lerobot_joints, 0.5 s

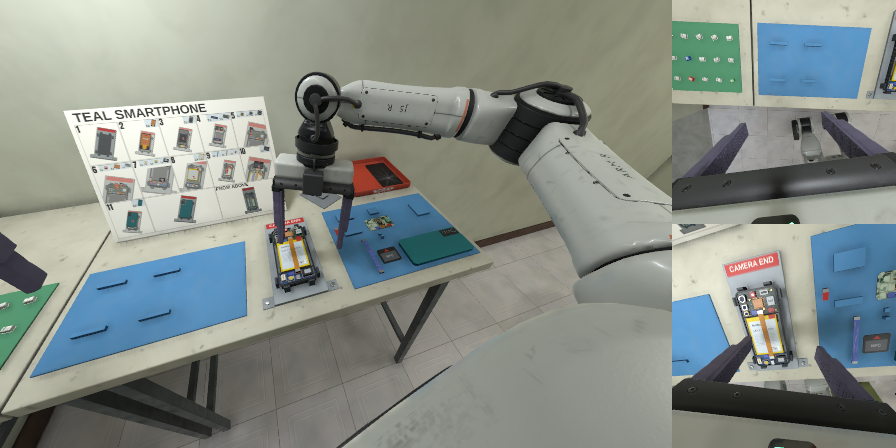R joints 100 41 -91 97 -73 89 -94, 456 -149 72, -7 17 -98, -49 -87 -11, 109. L joints -34 136 55 100 128 -92 44, 418 249 208, 0 0 -100, 0 -100 0, 128. Torso joints 292. Head -28 42. Camera 144 -40 407, 65 -35 -67, -48 -88 0
{"right_j1.pos": 100.1, "right_j2.pos": 41.2, "right_j3.pos": -90.9, "right_j4.pos": 97.3, "right_j5.pos": -72.9, "right_j6.pos": 89.0, "right_j7.pos": -94.4, "right_grip.pos": 86, "left_j1.pos": -34.3, "left_j2.pos": 135.9, "left_j3.pos": 54.5, "left_j4.pos": 99.6, "left_j5.pos": 127.5, "left_j6.pos": -92.2, "left_j7.pos": 44.0, "left_grip.pos": 100, "t1.pos": 291.6, "pan.pos": -28.5, "tilt.pos": 42.0}

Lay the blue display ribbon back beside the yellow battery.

{"right_j1.pos": 94.3, "right_j2.pos": 69.5, "right_j3.pos": -88.6, "right_j4.pos": 105.3, "right_j5.pos": -58.9, "right_j6.pos": 77.7, "right_j7.pos": -75.2, "right_grip.pos": 86, "left_j1.pos": -34.3, "left_j2.pos": 135.9, "left_j3.pos": 54.5, "left_j4.pos": 99.7, "left_j5.pos": 127.5, "left_j6.pos": -92.2, "left_j7.pos": 44.0, "left_grip.pos": 100, "t1.pos": 291.8, "pan.pos": -28.4, "tilt.pos": 42.0}
